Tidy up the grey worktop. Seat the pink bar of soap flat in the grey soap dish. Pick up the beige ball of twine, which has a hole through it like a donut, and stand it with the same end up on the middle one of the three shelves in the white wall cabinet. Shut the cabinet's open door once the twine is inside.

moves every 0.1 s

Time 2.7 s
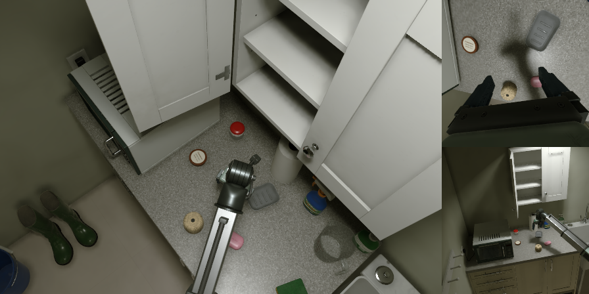C564 R515790355496598517585512449094e510742323

R500500500500500500496
R499501498500502504500
R497503495501505511492
R497505493502507516500
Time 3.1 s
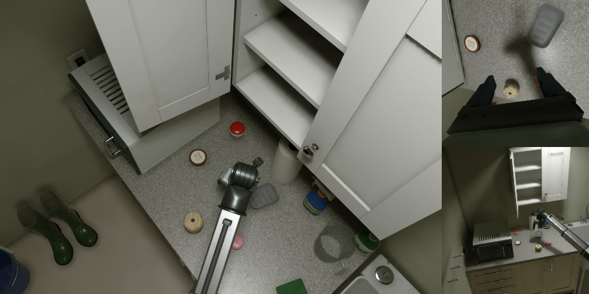C564 R514791353487598518581521445086e512743322

R497506493502508518495
R497506493501508518500
R497506492500508518496
R497505491500508518500
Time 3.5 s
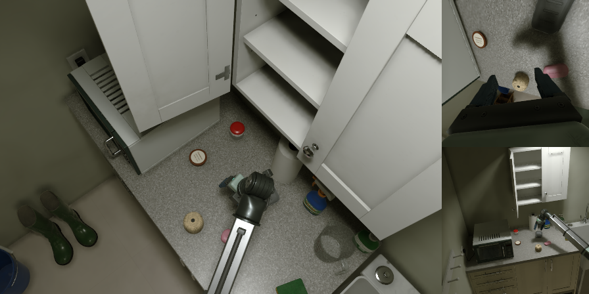C564 R513794350466591522566540437078e522748317

R497505491500509518500
R498505491499509517500
R498506491498509517500
R498506491498510517500
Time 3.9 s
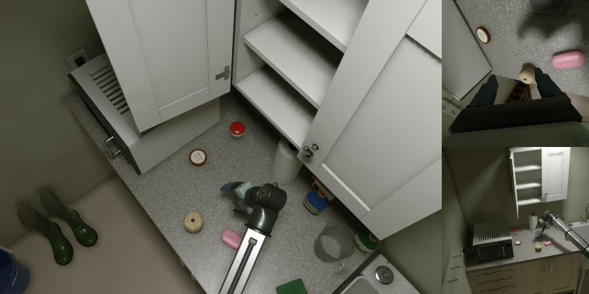C564 R512796347448581527546553429078e531755311

R498507490497511516500
R498506489496511515500
R499507489495511515500
R500508488494512514500
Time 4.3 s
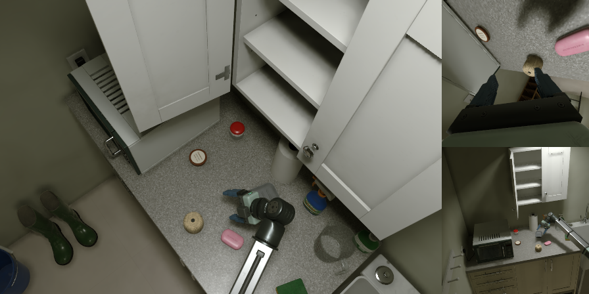C564 R511799342436570532521556420078e536764303

R500508488492512513500
R501508487491512512500
R500509488491512511500
R500509487491513510500
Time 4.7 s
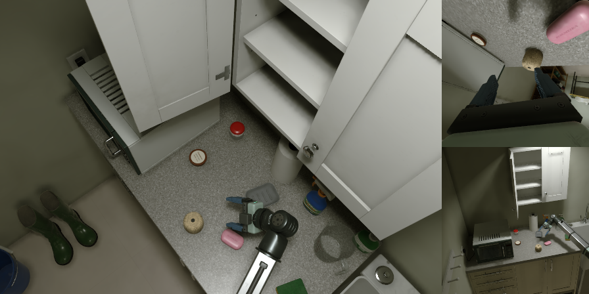C564 R511802337431562536498548412078e539771297

R501509487490513510500
R501510487489513510500
R501510487489513509500
R501510486488513508500
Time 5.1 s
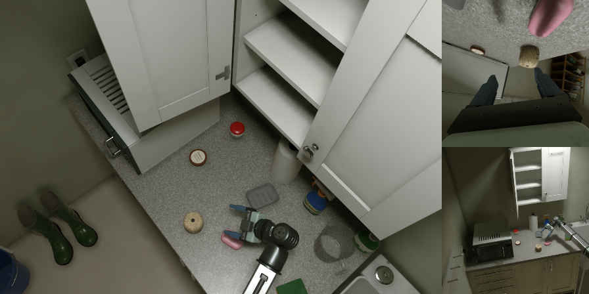C564 R512806332429559540475532409078e540777289

R501510487488513508500
R501510487488513508500
R502510486488513508500
R502510486488513508500
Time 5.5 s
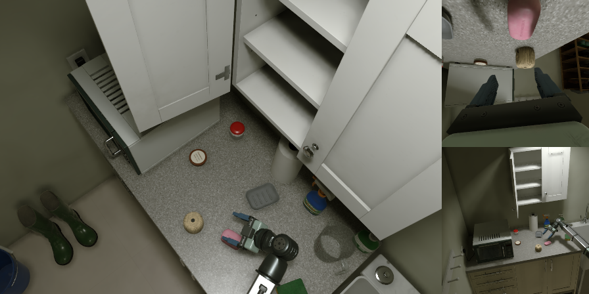C564 R512810326430558543456512411078e539781282

R502510486488513508500
R501507490491509506500
R500504495495504503500
R500501499499501500500
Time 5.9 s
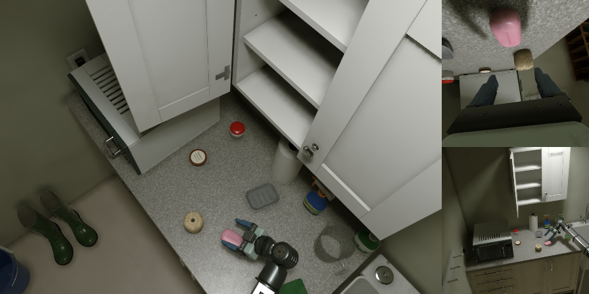C564 R513813323431557544446500416078e539784277

hold
R500500500
R500511500
R501528500
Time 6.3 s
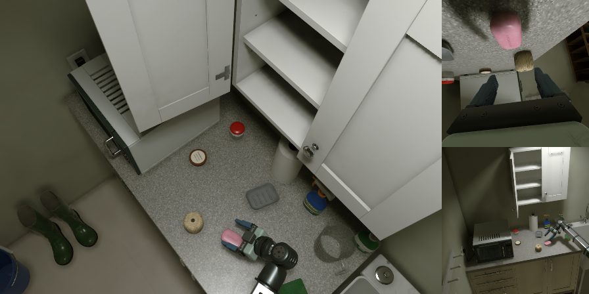C564 R513815323431557545446500416078e539785276

R501540500
R501541500
R501535499
R501525499
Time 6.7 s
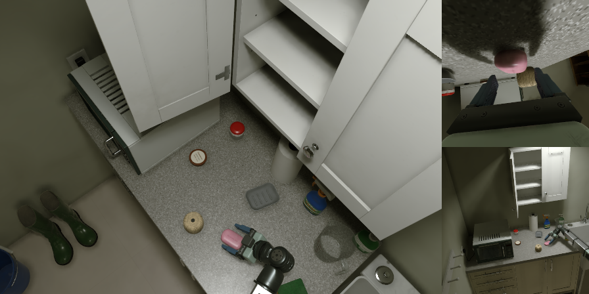C564 R513831322431557545446500416078e539799276

R500515500
hold
hold
R500500500500500500466
R500500500
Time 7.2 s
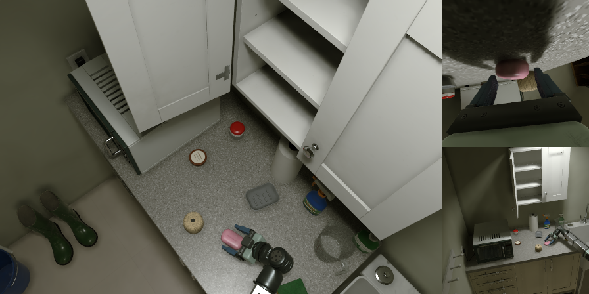C564 R513834323431557545446501416078e539803276

hold
hold
hold
hold
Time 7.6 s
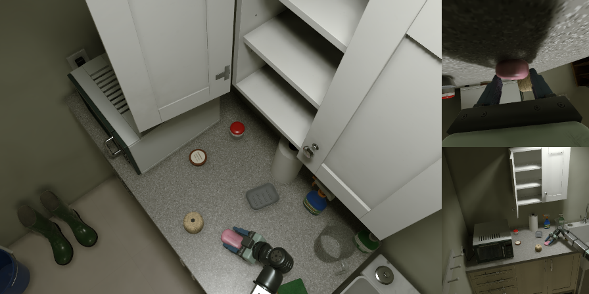C564 R513833323431557545446501416056e539803276

hold
hold
hold
hold
R501489502499504500500
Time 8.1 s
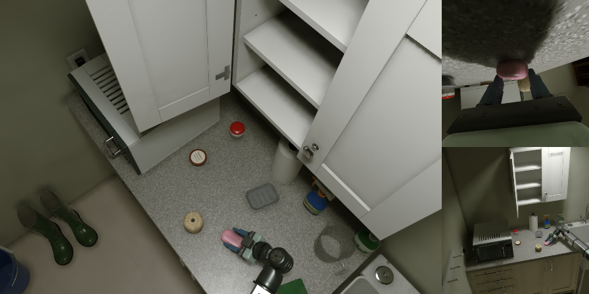C564 R513833323432557545445500416053e539803276

R503479505499508500500
R504478508500513500500
R506485511500517500500
R507490512500519500500
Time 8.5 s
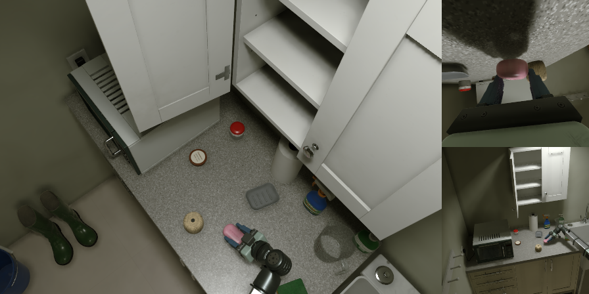C564 R515826326442558557430500429053e536796273

R507493513500520500500
R507494513500520500500
R508493512500520500500
R509494511500520500500
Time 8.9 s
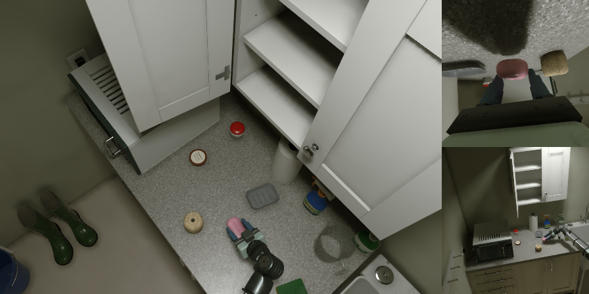C564 R518823331460558571413499451053e529794270

R508495511500520499500
R508496512500520499500
R509496511500519500500
R510496511500520500500
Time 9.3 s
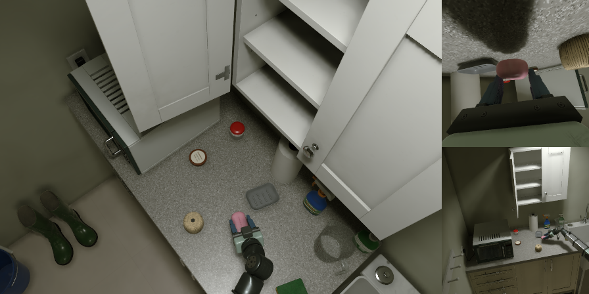C564 R522821336481559579403500477053e522792269

R509496511500520500500
R510496511500520500500
R510496510500519500500
R510497510500520499500
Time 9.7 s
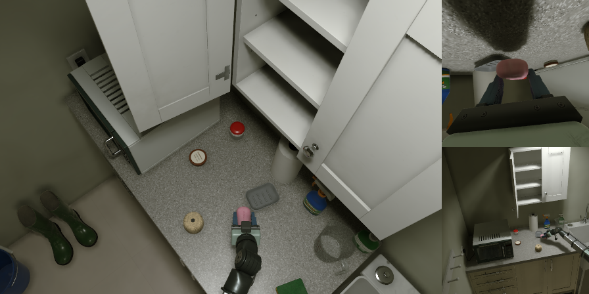C564 R526820340504559581400500505053e514791271

R511497509500520499500
R511497510500520500500
R511497509500520500500
R511498509500520500500
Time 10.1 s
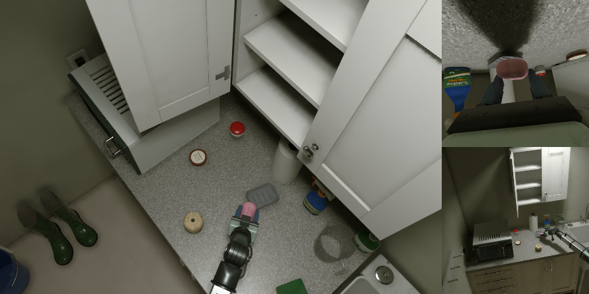C564 R530819344527559576406501533053e506790277

R511499508501520500500
R511500508501520500500
R511499508500520500500
R511499508500520500500
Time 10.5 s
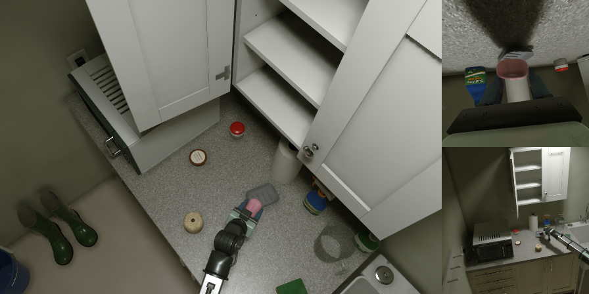C564 R535819347547558566418500558053e500789285

R510500508500520500500
R510501508500520500500
R509501507500519500500
R509503507500520499500
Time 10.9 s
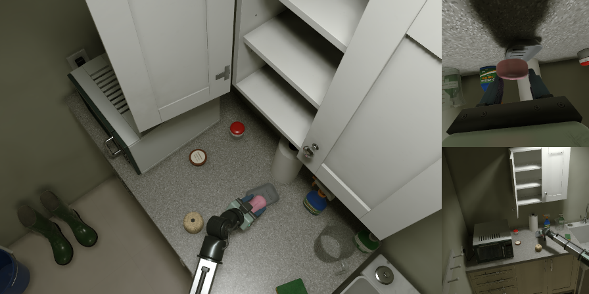C564 R539819350563558551437501578053e496789296

R508504507501520499500
R507506507501520499500
R507506506500518500500
R504504504500512500500
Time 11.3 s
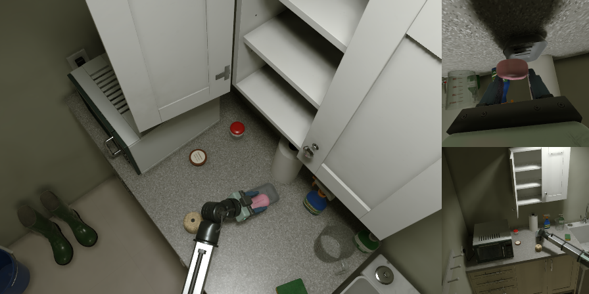C564 R542821353575557533460501592053e493792309

hold
hold
R500500500
R502501502
R508502513
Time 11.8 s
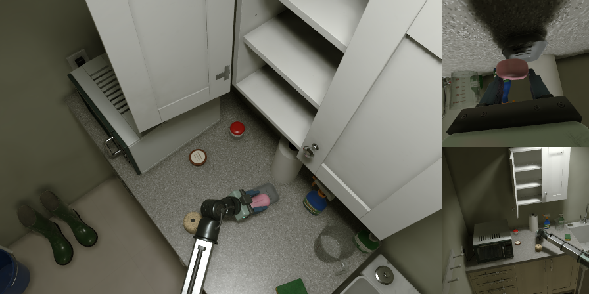C564 R542822354576557531462500592053e492792312

R515505523500499500500
R516511526
R512517520
R506518511
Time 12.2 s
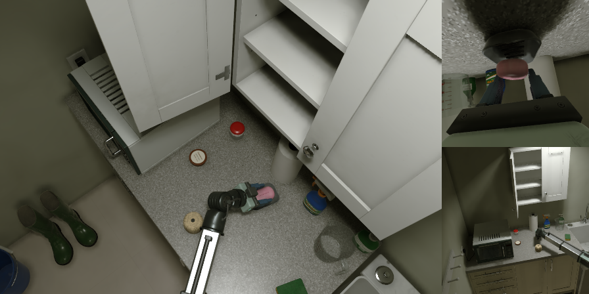C564 R548826362576557532461500592053e498796320

R502514503
R500510499
R500508500
hold
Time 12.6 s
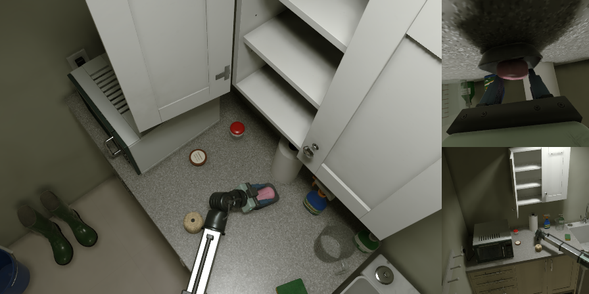C564 R549831363576557532461500592053e498800321

R500501500
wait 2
R500500500500500500510
R500500500500500500505
hold
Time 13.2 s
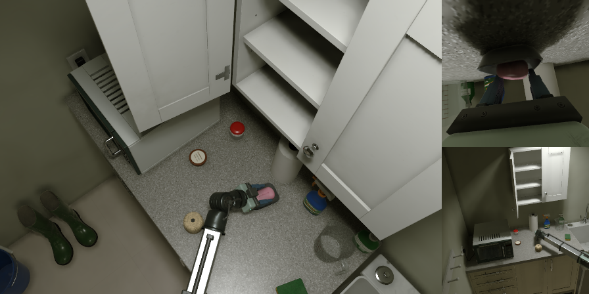C564 R549831363576557532461500592055e498800321

hold
hold
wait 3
R500493500
R499485500
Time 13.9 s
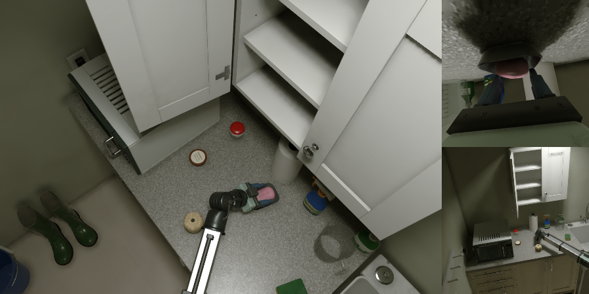C564 R549829363576557532461500592058e498800321

R498476498502499501500
R497474497504499503500
R494478494509499506500
R491487492513498509500
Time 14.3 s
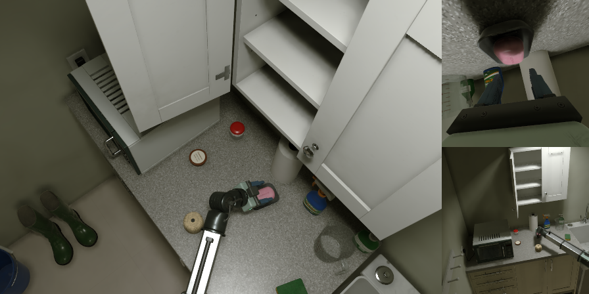C564 R547820362572558538460490591058e498791318

R489492489516497511500
R488494489516497512509
R488495490516498513500
R488496490515498513518
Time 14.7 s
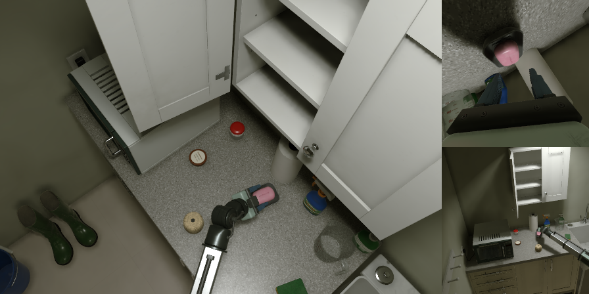C564 R542818357560559554461463584058e500788305

R488496490514498512500
R487497490514498513525
R487497490514499513500
R486497489513499514516
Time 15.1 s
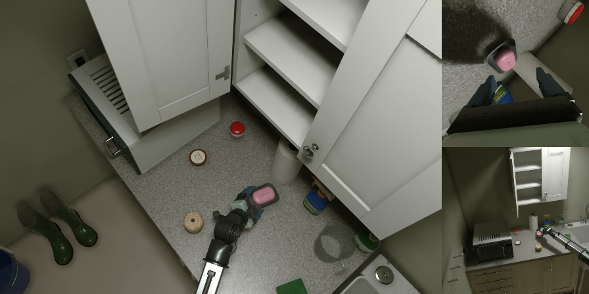C564 R537817353548557566468441574089e501788293

R486497489513499515500
R486498489512499515500
R486499489511499515500
R485499489511499516500
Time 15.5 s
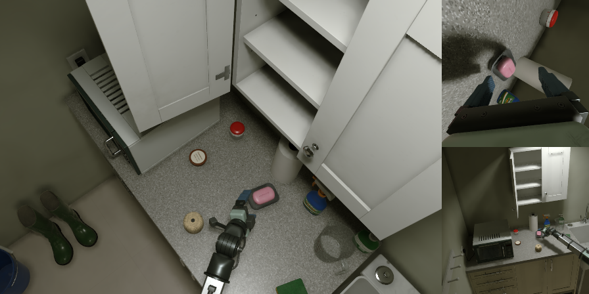C564 R531816349535554577482424562094e501789283

R485499489511500517500
R485500489510500517500
R485500488509500517500
R485500488508500517500
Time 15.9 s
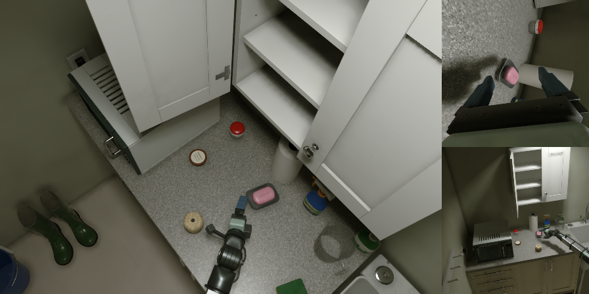C564 R524816344523550584502414551094e502791274

R485500488508500517500
R484500488508500518500
R484500488507499519500
R485500488505499518500
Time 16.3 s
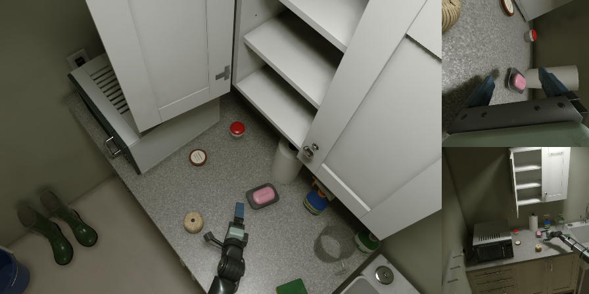C564 R518815339510545589525412541094e502793266

R485501488504499519500
R485501488504499519500
R485501488504499519500
R485501487503499519500
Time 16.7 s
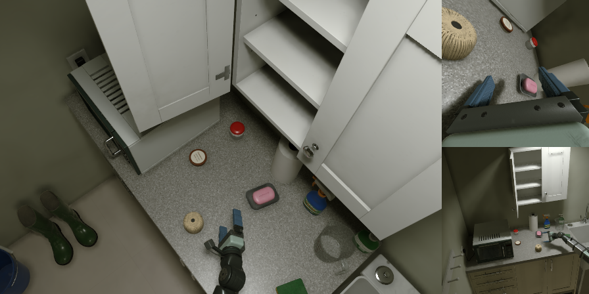C564 R512816334498541591547420537094e502796260

R485501487502499519500
R486501487502499519500
R486501488501499519500
R485501488501499519500
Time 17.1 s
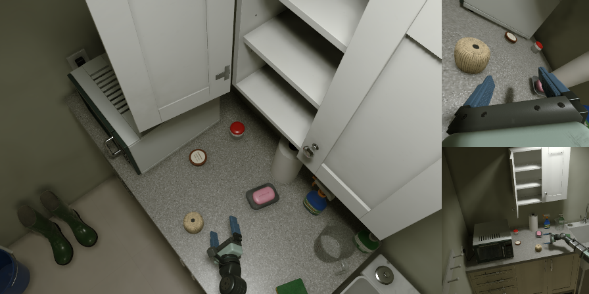C564 R506816329486536592567435535094e503798254

R485501489500498519500
R485502489500498519500
R485502490499498520500
R484501490498498519500
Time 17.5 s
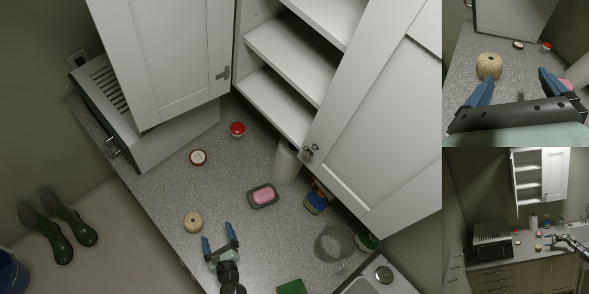C564 R500817325475531592581456537094e503801250

R484501491498498519500
R483501492498499519500
R483502493497498519500
R483501493497498519500
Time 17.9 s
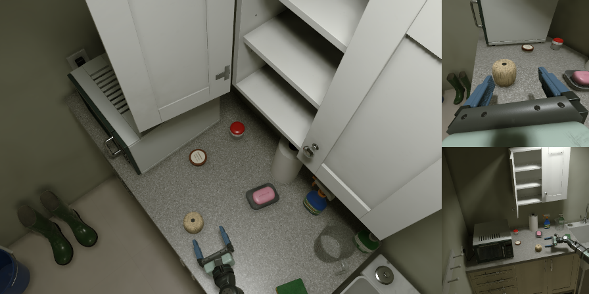C564 R493817321465526590589480541094e502804248

R483501493497498519500
R484500493497498517500
R490500495498499512500
R496500498
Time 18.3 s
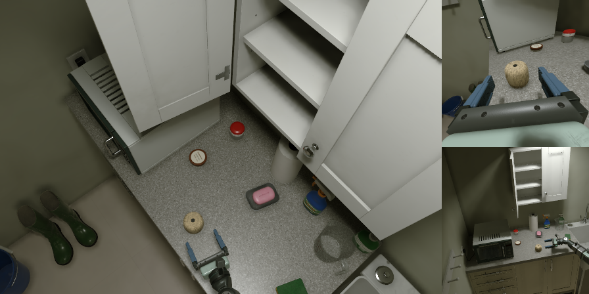C564 R487817319459521589591500542094e500807246

hold
hold
R495508511
R489516523
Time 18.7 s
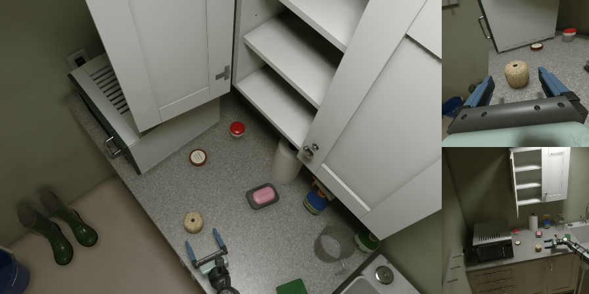C564 R486819322459521589591500542094e500808247

R485522532
R485523532
R486521529
R488518524
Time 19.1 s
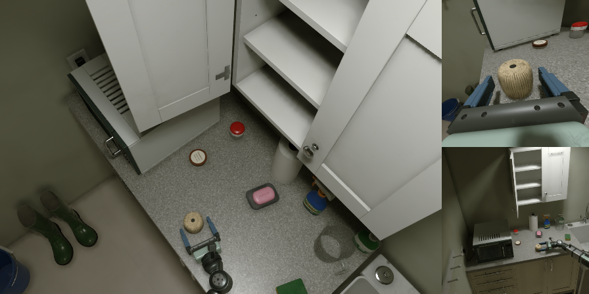C564 R480828334459521589591500542094e495816259

R492512517
R494509512
R496506507
hold
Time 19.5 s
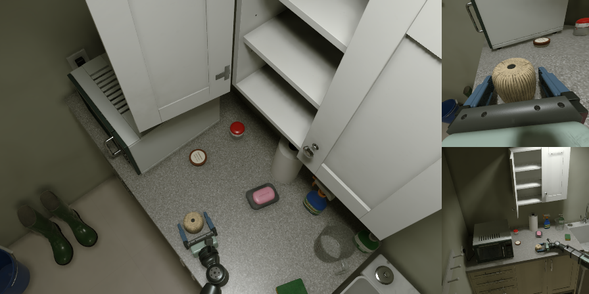C564 R478832339459521589591500542094e493819264

R500500500
R501499500500500500468
hold
R500500500
hold
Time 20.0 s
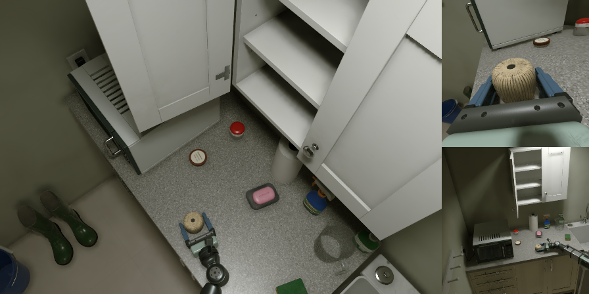C564 R478831339459521589591500542077e493819265

hold
hold
hold
hold
R501487503502503500500
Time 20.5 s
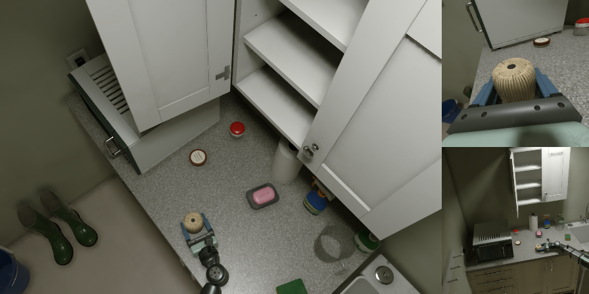C564 R478831339459521589591500542072e493819264

R502476506503506500500
R504475510506511501500
R506483513508515501500
R506486515509517501500
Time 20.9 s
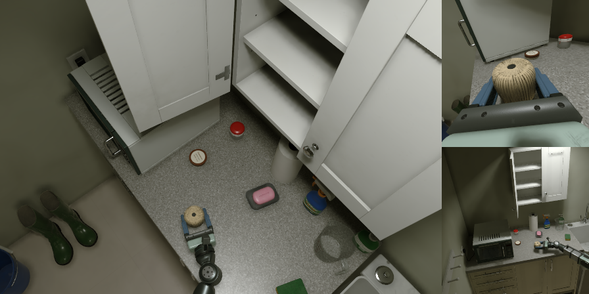C564 R480822343474512596596497526072e488815264

R506486515509518501500
R507485515509518501500
R507483515508518502500
R507479515507519502500
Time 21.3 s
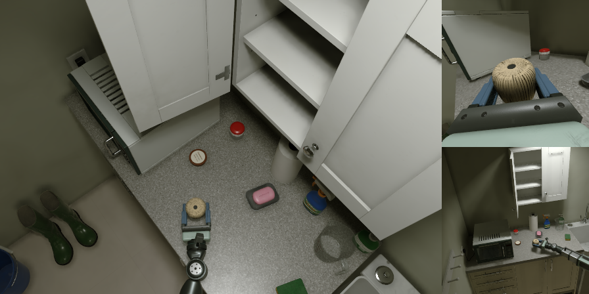C564 R483816350500500600600498500072e479816267

R508476514506519502500
R507478511504514502500
R505483508502510502500
R504485506500507501500
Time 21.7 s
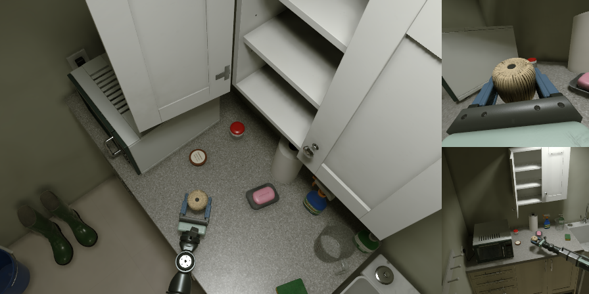C564 R485808354519496598598501481072e471812273

R504485505500506501500
R504485505499506501500
R505479506499508502500
R509466509498511503500
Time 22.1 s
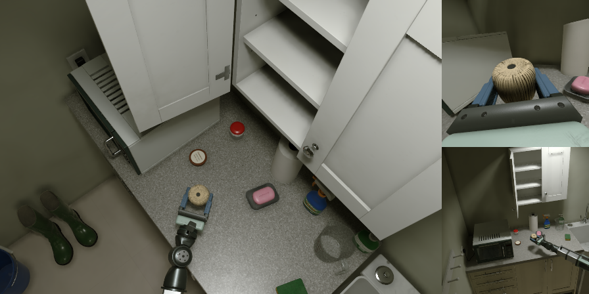C564 R487800356529497596596503471072e467806276

R513453511497513504500
R514447511495513504500
R514445510495511503500
R515446510496509503500
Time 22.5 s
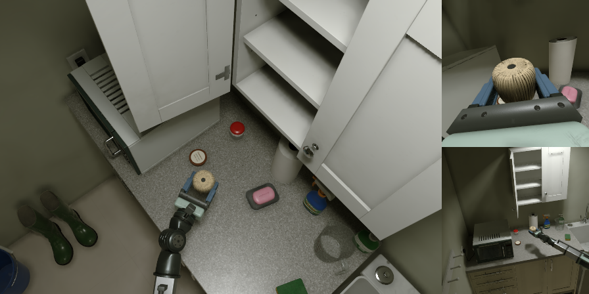C564 R493779361545506589589505455072e464784284

R515446509496508502500
R516444509496508502500
R516444508496508502500
R516445508497507502500
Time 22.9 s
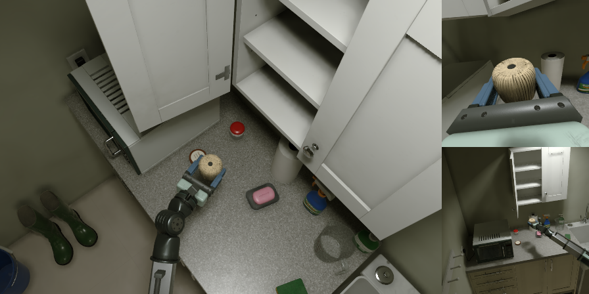C564 R499757364554513583584505445072e465761292

R516444507497506501500
R516445507498506501500
R515445507498506501500
R515444508498506500500
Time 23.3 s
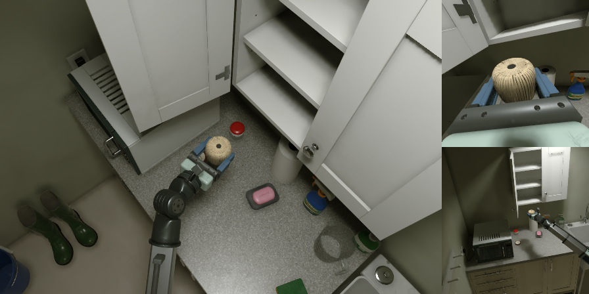C564 R506734367560517578579504438072e468738299

R516446507498505500500
R516446507499505500500
R516444507499505500500
R515446508499505500500
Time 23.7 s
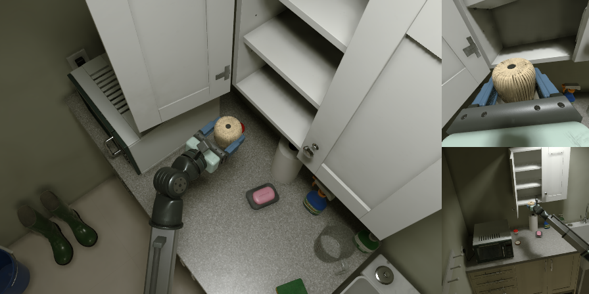C564 R512711370566519573574503433072e471716306

R517444507499505500500
R517446508499505500500
R518445508499505499500
R518446509499505499500
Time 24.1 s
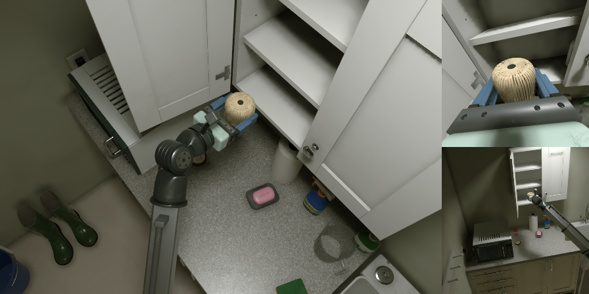C564 R520689373571520568569501428072e475694313

R518446509499505500500
R519447510499505500500
R519450510499504499500
R516459509500504499500
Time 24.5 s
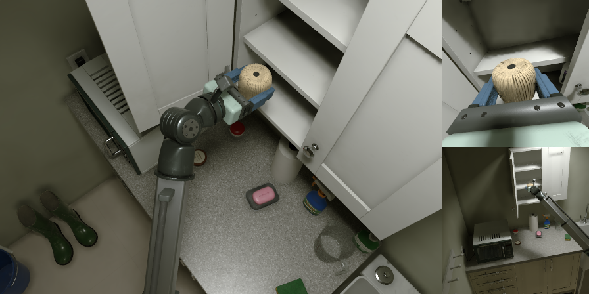C564 R527668377575521563564500424072e480673321

R512468506
R507484504
hold
R500500500
